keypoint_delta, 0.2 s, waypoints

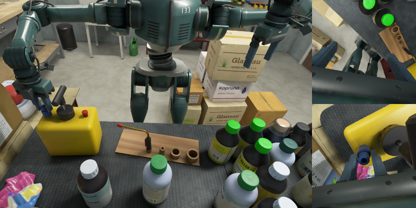R -396 494 508, 0 100 2, 99 0 -14, 31. L 378 294 586, 0 100 0, -85 0 -53, 110. Base. Camera 731, 4 66 75, 100 -6 0

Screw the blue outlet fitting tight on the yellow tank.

R500500501530500494470501503 L500499500 B500500500
